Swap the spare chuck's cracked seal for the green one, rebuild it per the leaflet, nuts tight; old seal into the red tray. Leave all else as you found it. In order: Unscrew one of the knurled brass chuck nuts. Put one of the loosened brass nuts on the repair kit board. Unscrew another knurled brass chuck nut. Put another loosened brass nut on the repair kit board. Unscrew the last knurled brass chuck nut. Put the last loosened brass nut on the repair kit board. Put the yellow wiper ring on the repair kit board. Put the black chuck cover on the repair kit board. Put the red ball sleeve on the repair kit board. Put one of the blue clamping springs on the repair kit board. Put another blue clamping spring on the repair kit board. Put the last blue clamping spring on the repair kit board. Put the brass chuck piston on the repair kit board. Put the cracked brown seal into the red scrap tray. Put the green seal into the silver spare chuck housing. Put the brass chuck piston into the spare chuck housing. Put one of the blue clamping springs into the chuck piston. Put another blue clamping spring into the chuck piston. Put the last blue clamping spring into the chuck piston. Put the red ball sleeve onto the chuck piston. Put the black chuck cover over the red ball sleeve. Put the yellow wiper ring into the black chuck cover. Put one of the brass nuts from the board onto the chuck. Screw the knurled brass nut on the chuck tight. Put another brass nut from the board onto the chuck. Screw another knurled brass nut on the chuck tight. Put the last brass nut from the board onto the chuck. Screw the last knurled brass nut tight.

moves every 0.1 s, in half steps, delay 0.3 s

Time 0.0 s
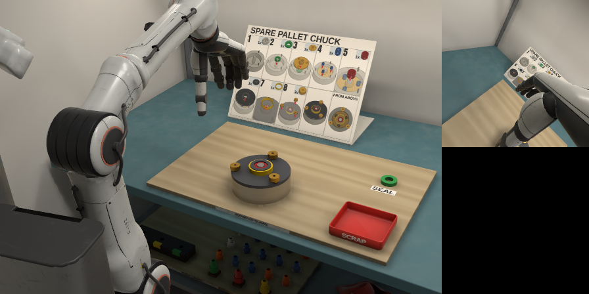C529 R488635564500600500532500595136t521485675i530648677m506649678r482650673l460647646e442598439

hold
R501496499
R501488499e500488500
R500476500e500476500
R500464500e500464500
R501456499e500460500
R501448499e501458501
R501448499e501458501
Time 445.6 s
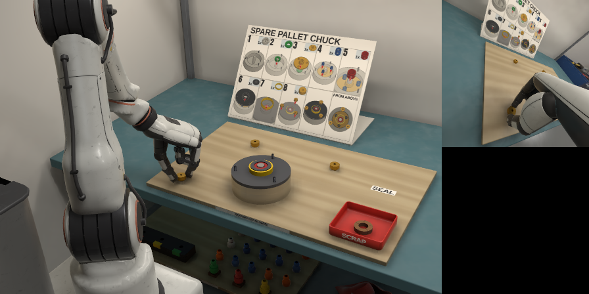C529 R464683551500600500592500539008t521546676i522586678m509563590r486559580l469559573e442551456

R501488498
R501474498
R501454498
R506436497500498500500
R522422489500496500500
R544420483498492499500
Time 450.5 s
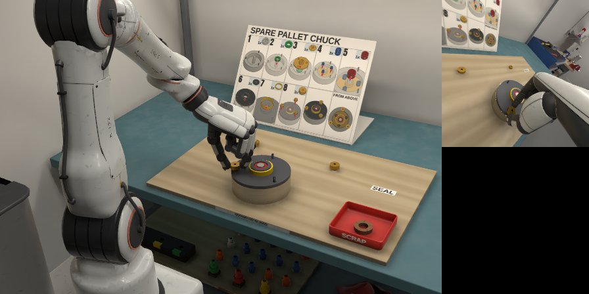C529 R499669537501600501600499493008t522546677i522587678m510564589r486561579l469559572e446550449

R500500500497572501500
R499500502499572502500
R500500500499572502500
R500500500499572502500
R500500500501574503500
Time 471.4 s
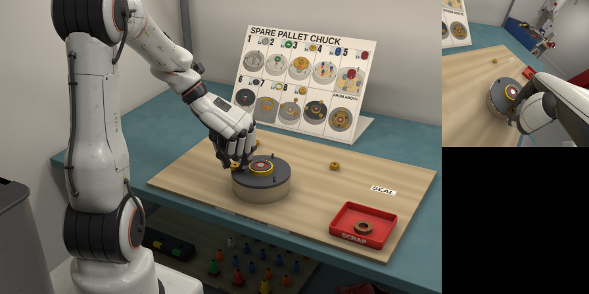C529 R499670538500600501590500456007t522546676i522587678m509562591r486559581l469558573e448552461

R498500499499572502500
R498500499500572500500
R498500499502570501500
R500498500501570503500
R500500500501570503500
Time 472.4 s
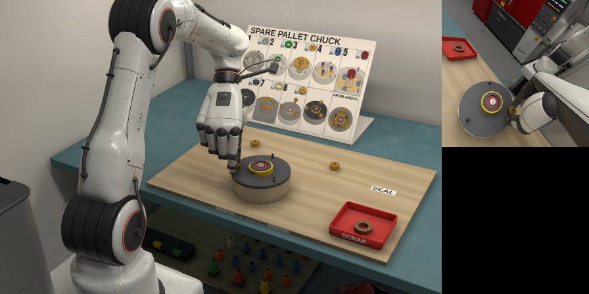C529 R499670539501600500474500403008t522546676i522587678m509564589r486561580l469560572e464566485

R499498497504550502500
R501500498504536502500
R500498500502524501500
R498498499502512501500
hold
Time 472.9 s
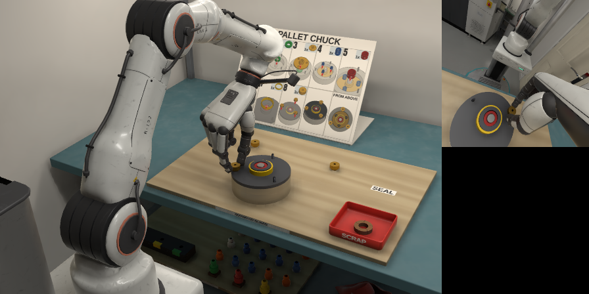C529 R499670539501600499424500435008t522545676i522586678m509564589r486561580l469560572e471567483

Rt499507498
hold
Ri501493498
Rt500503499i501497499
Rt501500500i500501500
R500498500501500498500t500499500
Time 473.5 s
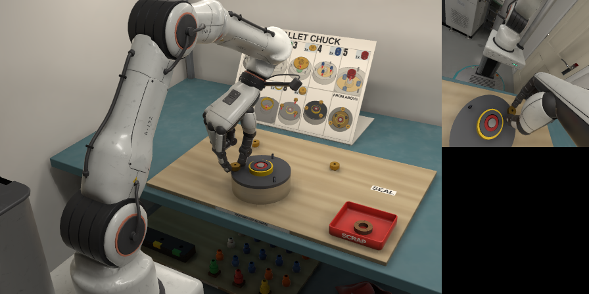C529 R499670539500600500417500444009t522545676i522586678m509564589r486561580l469560572e472567482

Rt500498500i499502500
R499498497t499497500i499502500
Rt500496500i500504500
Rt500493500i500508500m500498507r500497504l501497504
Rt500495500m500499506r500496506l500498504
Rt499497500m499499511r500497509l501497508
Rm499500506r500499505l501499505
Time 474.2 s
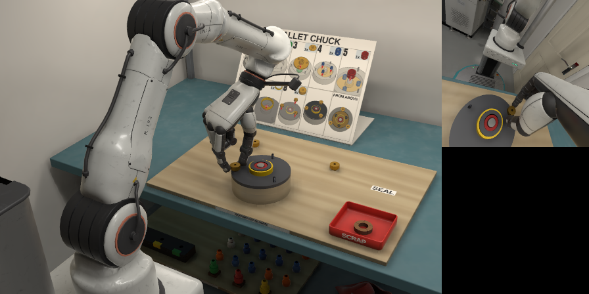C529 R499670539501600500417500444014t522541677i522590678m509564589r486561580l469560572e472566482

R499492497500490500500m500501506l501500502
R499482497500478500500m500500503r500500503l501500502
R499480497500460500500m500500503
R499488497500440500500m500500503r500500503l500500502
R498496499498418499500m500500503r500500503l500500503
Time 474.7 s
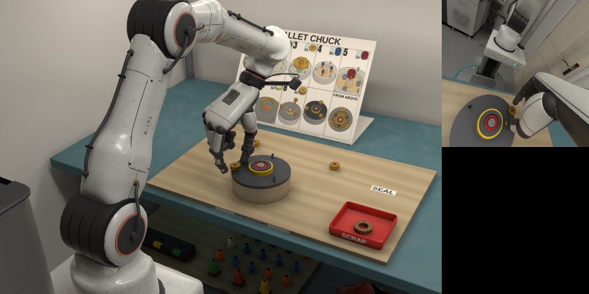C529 R499669539500600500419500442022t521536677i522597678m509562600r486557588l469556580e471566482

R496498498498404499500
R497498496498398499500
R500498496496394498500
R500498496497394496500
R500498496499396497500
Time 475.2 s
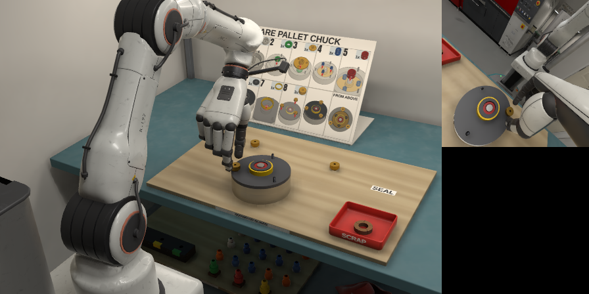C529 R499667539500600501468501405022t521536677i522597678m509562605r486557593l469556584e464565483

R500496496499396497500
R500496496499396497500
R500498496499394497500
R502498496501392498500
R501498498500396500500
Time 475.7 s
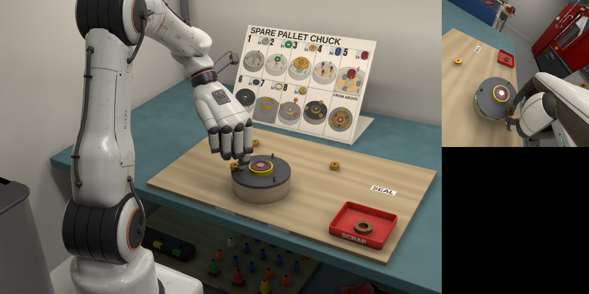C529 R499667538499600500563501422022t521536677i522597678m509562605r486557594l469556584e452556471

R499498497500398500500i500499500
R500498496503408499500t500506500i500493500
R500496496504418500500t500511500i500488500
R501502498504438500500t500504499i500495499r500500499
R501514498503456499500t500501500i500497500r500500501
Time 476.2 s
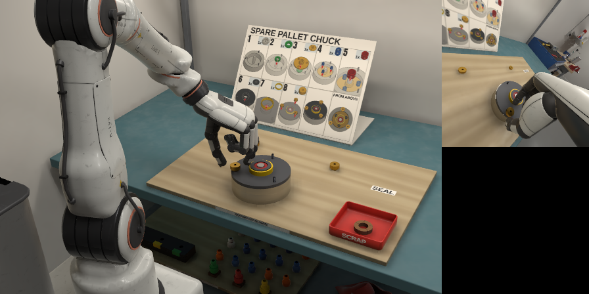C529 R499667538500600498600501510022t521536677i522597678m509562605r486557594l469556584e445549445

R501518498503476499500t500503500i500498500
R501512498503490499500t500502500i500496500r499500500
Rt501505499i501492498m500500496r500500496l501500497
R499502497502500501500t500506498i501491497m500499495l501501496
R499502497502506501500r500500496
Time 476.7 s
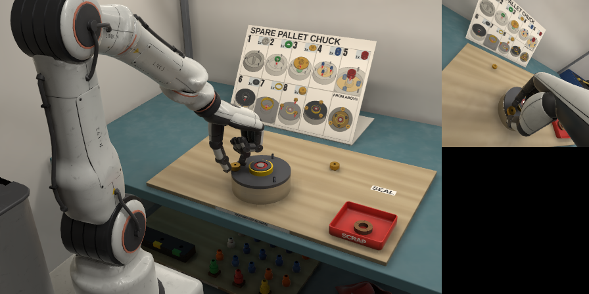C529 R500669538500600499581500559011t521543676i522589679m509562605r486557594l469556584e442549435

R498502499500514500500t500508498i501490497m500500495r500500496l501501496
R498500499500524500500i501491498m500500495r500500496
R499500497500536500500r500501496l500501497
R497500496500548500500t502507499m500500496r500501496l500501497
R496500498500562500500m500500496r500501496l500501497
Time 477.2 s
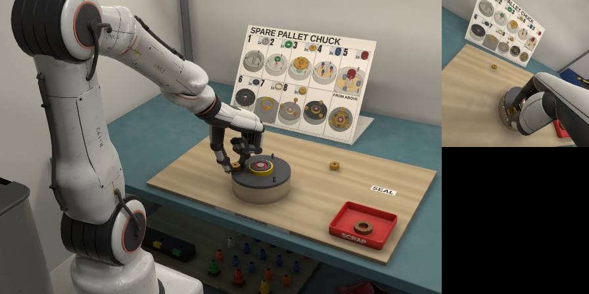C529 R500670538500600500583500556007t521546676i522587678m509562600r486557589l470557580e442549435

R498500499498568499500
R498500499497572501500m500500496r499501497l500501497
R498500499499572502500
R498502499499574502500t501507498m500501497r500502498
R497500501497572501500
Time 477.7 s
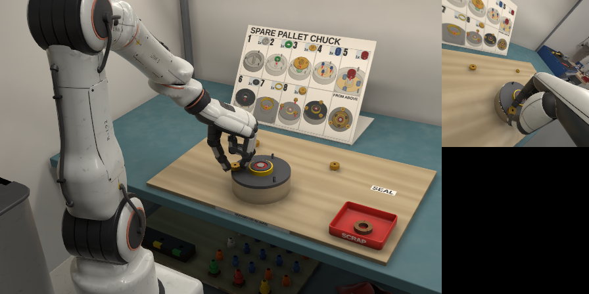C529 R499670538501600501599499511007t521546676i522587678m509562593r486558583l470558575e445549445

R497500501497572501500m500502499r500502499
R497500501499572502500
R498500499499572502500
R498500499499572502500
R497500501499572502500
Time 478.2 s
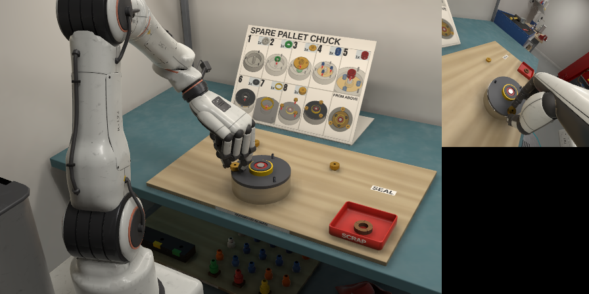C529 R499670538501600501583500445008t521546676i522587678m510563589r486560580l469559573e449553464

R499500502499572502500
R500500500501572503500
R500500500501570503500
R500500500501572503500
R500500500502570501500
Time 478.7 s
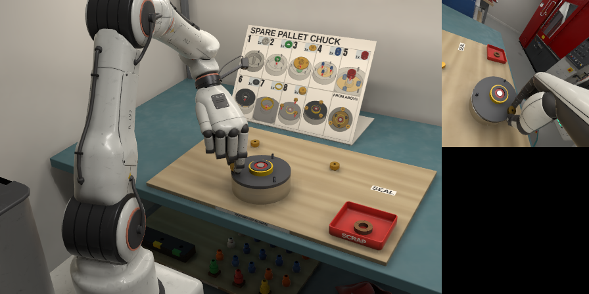C529 R499670538501600500530499404008t522546676i522587678m510564589r486560580l469559573e456561480

R500500500502570501500
R500500500502570501500
R500500500502568501500
R500498500504560502500
R501498498504552502500
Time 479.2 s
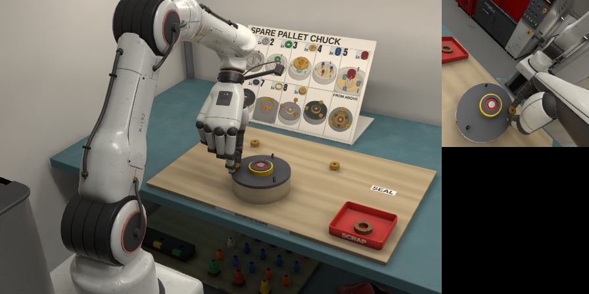C529 R499670539501600499462500407008t522546676i522587678m510564589r486560580l469559573e466566485

R499498497502538501500
R499498497502526501500
R499498497502514501500
hold
hold
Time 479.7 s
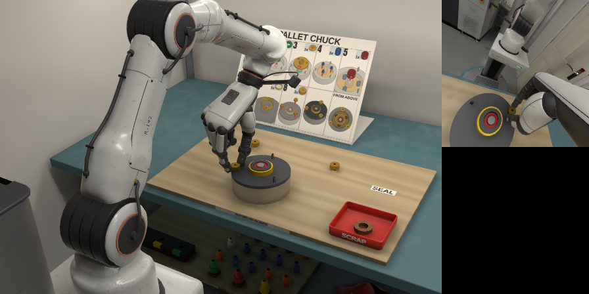C529 R499670539501600499421500439008t522546676i522586678m510564589r486560580l469559573e471567483

Rt500506498i501494498
Rt500502500i500498500
Rt500499500i500501500
Rt500499500i500502500
Rt500498500i500502500
Rt500498500i499503500
Rt500494500i499507500m500500503r500499502l500499502
Rt500493500i499508500m500497506l501497504
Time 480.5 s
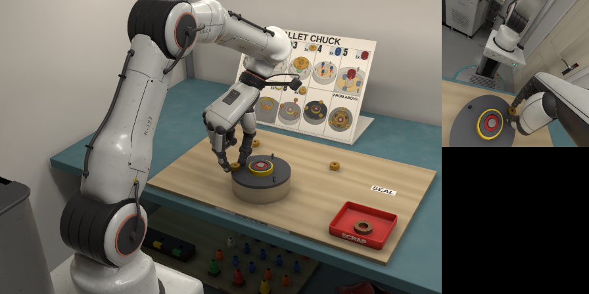C529 R499670539500600500417500444011t522543677i522588678m510564589r486560580l469559573e472566482

Rt500495500m499498511r500498508l501497508
Rm499499505r500498506l500499505
Rm500500503l500499503
Rm500500503r500500503l500500502
R500496500500498500500m500500503r500500503l501500502
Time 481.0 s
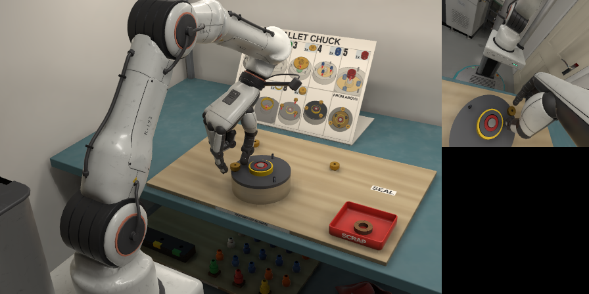C529 R499670539500600499417500444022t521536677i521597679m509562598r486558586l470556579e472566482

R500488500500486500500m500500503l501500502
R499482497500472500500m500500503r500500503l501500502
R497484496500452500500m500500503r500500503l500500502
R497490496500430500500m499500503l500500502
R496496498500412500500m499501503r500499502
R497498496498398499500
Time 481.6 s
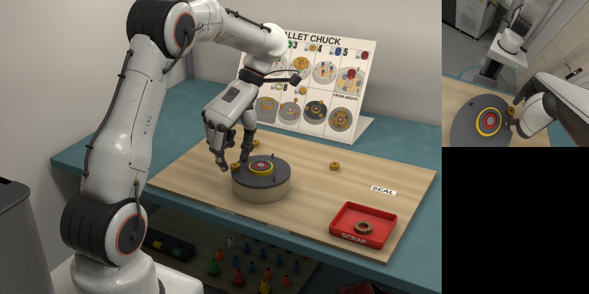C529 R499668539500600500423500436022t521536677i521598679m509561602r486558591l470556582e471566482

R497498496497394496500
R499498497497396496500
R500498496498394499500
R500498496498396499500
R502498496499396497500
